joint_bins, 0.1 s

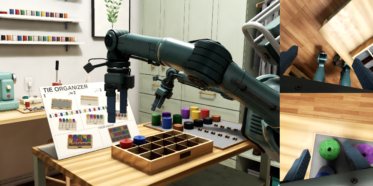R joints 76 71 -59 67 -105 80 9, 541 -588 107, 41 -11 -91, -27 -96 0, 68. L joints 125 27 -112 69 -60 97 -142, 533 182 242, 0 0 -100, 0 -100 0, 110. Torso joints 270. Base. Camera 289 1025 443, 21 -97 -16, -98 -21 2

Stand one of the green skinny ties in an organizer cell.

126 129 128 128 129 126 128 157 128 128 128 128 128 128 128 255 128 128 128 128
